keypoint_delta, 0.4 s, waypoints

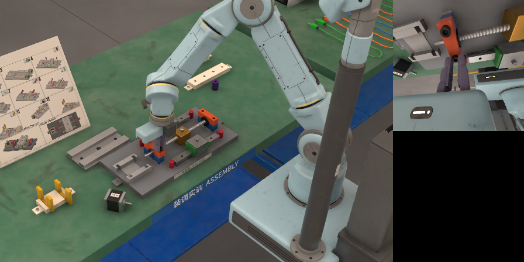R -48 1139 1329, -1 100 -1, 72 1 69, 10. Base. Camera 1217, 3 63 77, 100 -4 0

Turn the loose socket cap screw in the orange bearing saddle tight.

R501501495504500525499500475 B500500500
